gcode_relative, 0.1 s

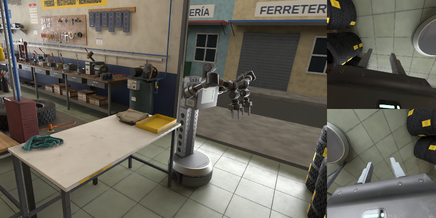R 546 -93 183, 27 0 -96, 96 1 27, 50. L 544 92 183, 26 0 -96, -96 -2 -26, 50. Base. Camera 1469 -1759 757, -73 62 -29, 63 77 7

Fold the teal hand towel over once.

T1 G91 G1 X0.1 Y-0.7 Z0.5
M100 (base) 17.7 -0.3 -2.6
